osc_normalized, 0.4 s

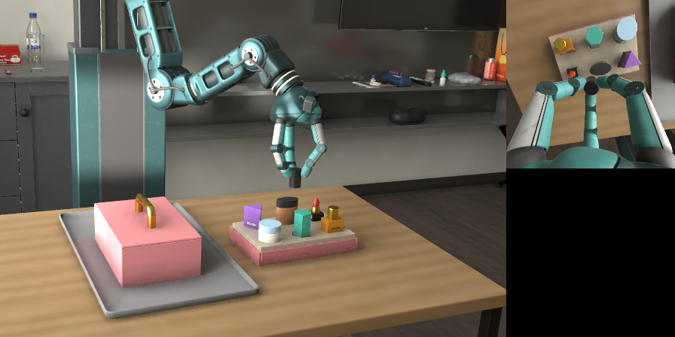R 496 219 131, 29 -6 -96, -62 -77 -14, 18, tips 0 -17 152, 16 10 152, -14 8 152. Base. Camera 1623 -352 514, -88 38 -29, 38 92 5

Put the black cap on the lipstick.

[0.086, 0.222, -0.077, 0.001, 0.028, -0.064, 0.96, 0.000, 0.000, 0.000, -0.001, -0.001, 0.000, 0.000, 0.000, 0.000, 0.000, 0.000, 0.000]
